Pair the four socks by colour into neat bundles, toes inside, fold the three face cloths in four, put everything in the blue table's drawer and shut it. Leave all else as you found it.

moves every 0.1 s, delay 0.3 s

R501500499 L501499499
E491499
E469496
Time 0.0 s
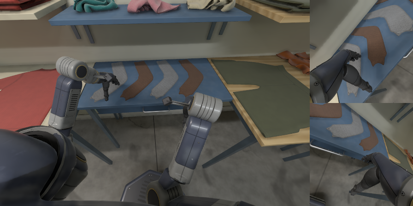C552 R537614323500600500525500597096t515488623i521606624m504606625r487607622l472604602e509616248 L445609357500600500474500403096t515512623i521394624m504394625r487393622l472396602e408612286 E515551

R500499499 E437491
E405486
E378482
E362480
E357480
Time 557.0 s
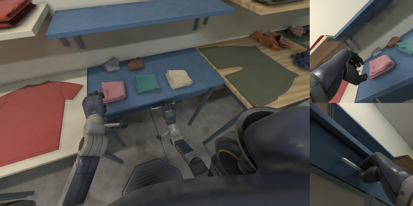C556 R514663353471521593493402520000t515542623i522551625m505550623r488554621l472558609e554633244 L440614327480574564522567429030t515476624i521430625m504431625r488430621l473429609e430630210 E482556

R502498492
R502498492
R502498492
R502498492501500501500
R502498492
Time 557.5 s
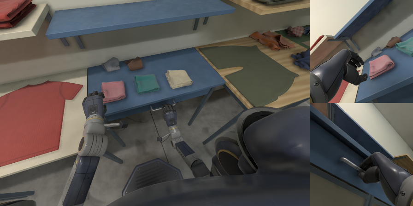C556 R515663350471521593493402520000t515543623i522552625m505550623r488554621l472558609e555632242 L440614327480574564522567429030t515476624i521430625m504431625r488430621l473429609e430630210 E482556

R502498492
R502498492
R502498492
R502498492501499501500
R502498492
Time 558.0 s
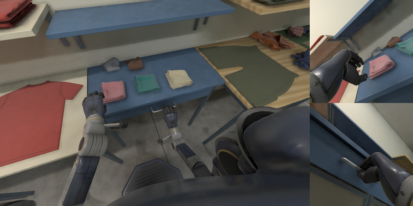C556 R516663347471521594493402519000t515543623i522552625m505550623r488554621l472558609e556631240 L440614327480574564522567429030t515476624i521430625m504431625r488430621l473429609e430630210 E482556

R502498492501500502500
R502498492501500502500
R502498492
R502498492
R502498492501499501500
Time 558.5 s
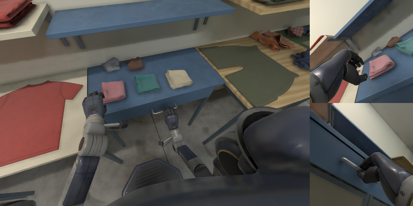C556 R517663344471520594493402519000t515543623i522551625m505550623r488554621l472558609e557631238 L440614327480574564522567429030t515476624i521430625m504431625r488430621l473429609e430630210 E482556

R502498492
R502498492501500501500
R502498492
R502498492
R502498492
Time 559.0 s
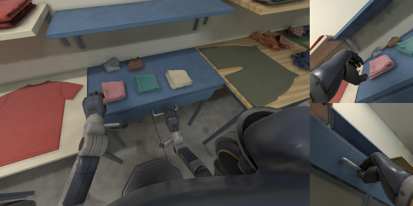C556 R518663341470519594493402517000t515543623i522552625m505550623r488554621l472558609e558630237 L440614327480574564522567429030t515476624i521430625m504431625r488430621l473429609e430630210 E482556

R502498492
R502498492
R502498492
R502498492501499501500
R502498492
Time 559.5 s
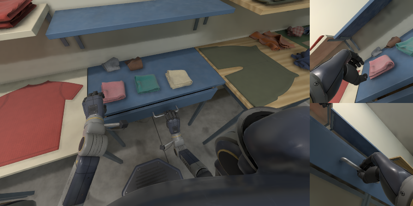C556 R519663338471518594493402517000t515543623i522552625m505550623r488554621l472558609e559629235 L440614327480574564522567429030t515476624i521430625m504431625r488430621l473429609e430630210 E482556

R502498492
R502498492501500501500
R502498492
R502499492
R502498492501500502500
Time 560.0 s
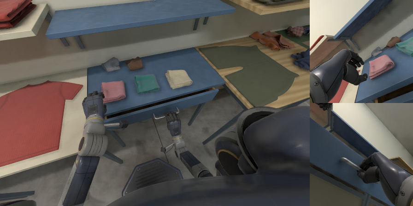C556 R520663335470518594493402517000t515543623i522552625m505549623r488554621l472558609e560629233 L440614327480574564522567429030t515476624i521430625m504431625r488430621l473429609e430630210 E482556

R502498491
R502499491
R502499492501499501500
R501499492
R501498492
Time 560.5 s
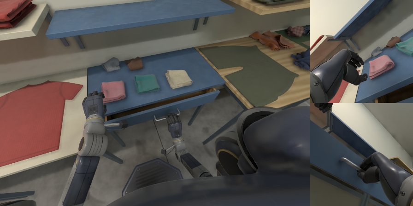C556 R521663332471516594494401515000t515543623i522551625m505549623r488554621l472558609e560628232 L440614327480574564522567429030t515476624i521430625m504431625r488430621l473429609e430630210 E482556

R501498492501500501500
R502499492
R502499492
R502498492
R502498491
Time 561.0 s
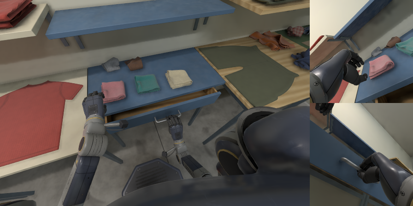C556 R522663329470515594494401514000t515543623i522552625m505549623r488554621l472558609e561627230 L439614327480574564522567429030t515476624i521430625m504431625r488430621l473429609e430630210 E482556

R502499492501499501500
R501499492
R501499492501499501500
R502499492
R502499491501499501500
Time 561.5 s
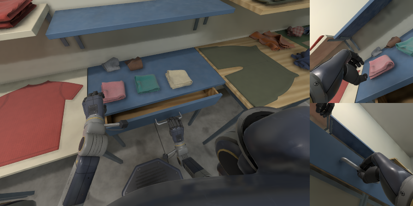C556 R523663326470515594494401514000t515543623i522552625m505549623r488554621l472558609e561626229 L439614327480574564522567429030t515476624i521430625m504431625r488430621l473429609e430630210 E482556

R502499491
R501499492501499501500
R501499492
R501499491501500501500
R501499491
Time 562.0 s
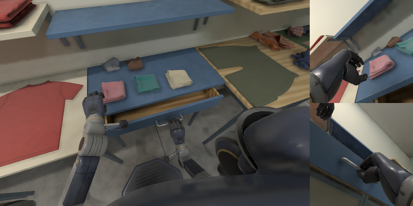C556 R524663323469513594494401512000t515543622i522552625m505549623r488554621l472558609e562626228 L439614327480574564522567429030t515476624i521430625m504431625r488430621l473429609e430630210 E482556

R501499492
R501499492
R502499491
R502499491
R501499491501499501500
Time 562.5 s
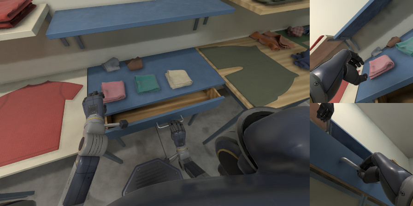C556 R524663321470512595495401511000t515543622i522552625m505549623r488554621l472558609e562625227 L439614327480574564522567429030t515476624i521430625m504431625r488430621l473429609e430630210 E482556

R501499492
R501499492
R501499491
R501499491
R501499491
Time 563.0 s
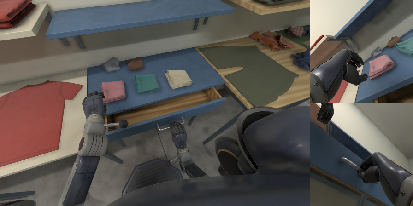C556 R525663318469512594495401510000t515543622i522552625m505549623r488554621l472558609e563624226 L439614327480574564522567429030t515476624i521430625m504431625r488430621l473429609e430630210 E482556

R501499492
R501499492501499501500
R501499491
R501499491
R501499491
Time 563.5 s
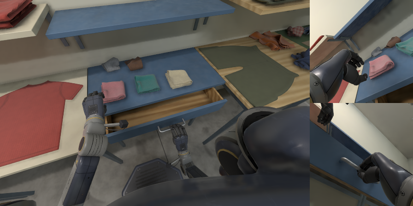C556 R526663315469512594495401510000t515543622i522552625m505549623r488554621l472558609e564623224 L439614327480574564522567429030t515476624i521430625m504431625r488430621l473429609e430630210 E482556

R501499492
R501499492
R501499491
R501499491501499501500
R501499491
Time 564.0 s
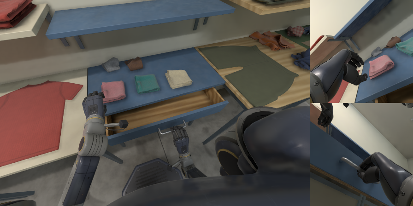C556 R527663312469511594495401510000t515543622i522552625m505549623r488554621l472558609e564623223 L439614327480574564522567429030t515476624i521430625m504431625r488430621l473429609e430630210 E482556

R501499492
R501499491
R501499491501500502500
R501499492
R501499492
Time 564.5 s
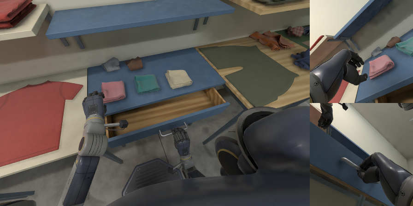C556 R528663309469510594495401509000t515543622i522552625m505549623r488554621l472558609e565622222 L439614327480574564522567429030t515476624i521430625m504431625r488430621l473429609e430630210 E482556

R501499491
R501499491
R501499491
R501499491
R501499492
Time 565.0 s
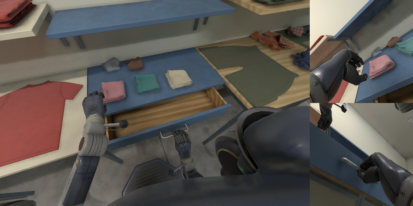C556 R529663306469509595496400508000t515543622i522552625m505549623r488554621l472559610e565621221 L439614327480574564522567429030t515476624i521430625m504431625r488430621l473429609e430630210 E482556

R501499492501499501500
R501499491
R501499491
R501499492
R501499492501500501500
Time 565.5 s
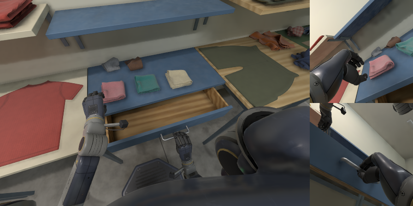C556 R530663303469509595496400508000t515543622i522552625m505549623r488554621l472559610e565620220 L439614327480574564522567429030t515476624i521430625m504431625r488430621l473429609e430630210 E482556

R501499491
R501499491
R501499491
R501499491501499501500
R501499492
